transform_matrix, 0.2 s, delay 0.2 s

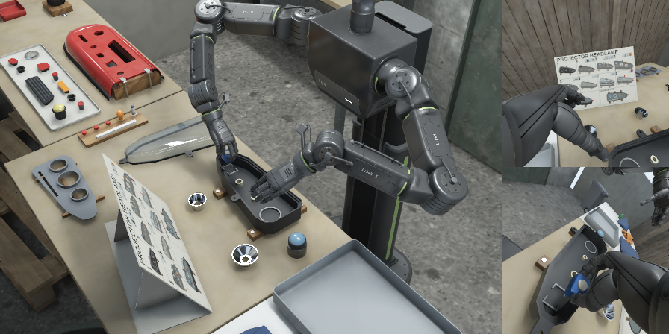R 426 -143 107, 1 1 -100, 1 100 1, 29, tips 15 17 105, 22 59 105, 7 59 105, -8 35 47, -18 35 43. L 501 170 263, -1 -55 -84, -100 1 1, 81, tips 13 10 103, 18 -89 104, 3 -90 105, -11 -90 102, -24 -88 86. Base. Camera 1158 1053 1311, -42 -61 -67, -81 58 -3
right matrix: -1.000 0.011 0.008 0.426 0.011 1.000 0.008 -0.143 -0.008 0.008 -1.000 0.107; gripper: 0.029; thumb: 0.015 0.017 0.105; index: 0.022 0.059 0.105; middle: 0.007 0.059 0.105; ring: -0.008 0.035 0.047; little: -0.018 0.035 0.043
left matrix: -0.001 -1.000 -0.008 0.501 -0.838 0.005 -0.546 0.170 0.546 0.006 -0.838 0.263; gripper: 0.081; thumb: 0.013 0.010 0.103; index: 0.018 -0.089 0.104; middle: 0.003 -0.090 0.105; ring: -0.011 -0.090 0.102; little: -0.024 -0.088 0.086
base: 0.000 0.000 0.000

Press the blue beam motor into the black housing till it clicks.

right matrix: -1.000 0.008 -0.001 0.415 0.008 1.000 0.005 -0.151 0.001 0.005 -1.000 0.067; gripper: 0.015; thumb: 0.020 0.059 0.084; index: 0.018 0.037 0.097; middle: 0.005 0.038 0.095; ring: -0.009 0.036 0.047; little: -0.018 0.035 0.042
left matrix: -0.001 -1.000 -0.007 0.502 -0.838 0.005 -0.545 0.170 0.545 0.006 -0.838 0.263
